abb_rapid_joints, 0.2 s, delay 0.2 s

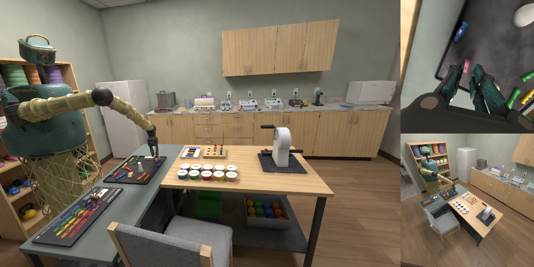R joints 101 -6 46 86 110 47 -20, 679 209 75, 0 -1 -100, -98 -17 0, 22. Torso joints 760. Base. Camera 1313 -1060 712, -16 93 -33, 99 15 -6
MoveAbsJ [101.4,-6.5,45.8,85.5,109.8,47.3,-20.4], vmax, fine, tool0;
g_MoveTo 22.0;
Set_torso [759.8];
Set_base [0.0,0.0,0.0];

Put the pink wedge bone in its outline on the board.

MoveAbsJ [98.4,-7.7,43.8,82.9,108.9,45.1,-21.0], vmax, fine, tool0;
g_MoveTo 21.4;
Set_base [0.1,0.0,0.0];
